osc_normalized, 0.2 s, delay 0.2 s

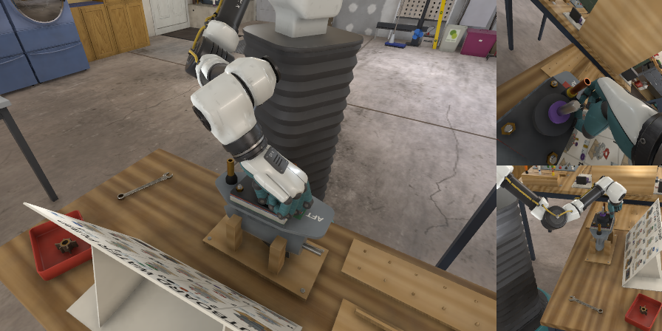R 499 -412 191, -1 0 -100, 77 64 0, 4, tips 17 34 106, 18 61 108, 6 44 71, -10 40 63, -21 40 57. Base. Camera 781 -631 562, -70 38 -61, 47 88 1

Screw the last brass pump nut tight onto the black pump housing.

[0.009, 0.006, -0.003, 0.002, 0.002, 0.416, 0.89, 0.000, 0.023, -0.001, 0.001, 0.008, 0.004, 0.000, 0.000, 0.018, 0.000, 0.000, 0.020, -0.006, -0.004, 0.023, 0.000, 0.000, 0.000]
